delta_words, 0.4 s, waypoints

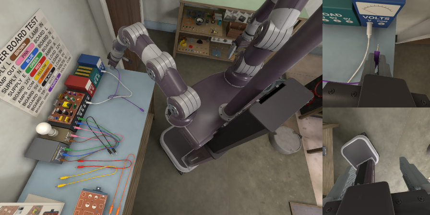R 480 646 684, 0 100 0, 97 0 24, 94. L -303 793 691, -41 90 12, 30 1 95, 11. Base. Camera 872, 3 90 44, 100 -4 0

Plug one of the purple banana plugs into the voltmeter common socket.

R right 0 L left 37 down 31 away 17 tipaway 1 ccw 6 tipleft 4 close 11 B500500500
